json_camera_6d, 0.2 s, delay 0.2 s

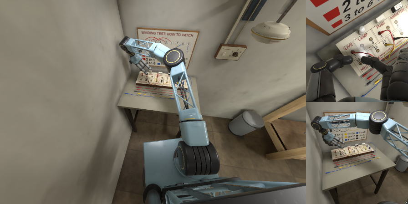R -121 -350 1050, 34 41 85, 69 50 -52, 20, tips 0 -23 158, 30 122 159, 0 20 160, -30 125 157. Base. Camera 787, 0 -59 -81
{"arm": {"position": [-0.121, -0.350, 1.050], "rotation": [0.635, -0.764, 0.113, 0.695, 0.501, -0.516], "gripper": 0.020, "thumb": [0.000, -0.023, 0.158], "index": [0.030, 0.122, 0.159], "middle": [0.000, 0.020, 0.160], "ring": [-0.030, 0.125, 0.157]}, "base": [0.000, 0.000, 0.000]}

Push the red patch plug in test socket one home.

{"arm": {"position": [-0.120, -0.349, 1.055], "rotation": [0.631, -0.767, 0.117, 0.700, 0.498, -0.511], "gripper": 0.020, "thumb": [0.000, -0.023, 0.158], "index": [0.030, 0.126, 0.155], "middle": [0.000, 0.021, 0.160], "ring": [-0.030, 0.125, 0.157]}, "base": [0.000, 0.000, 0.000]}
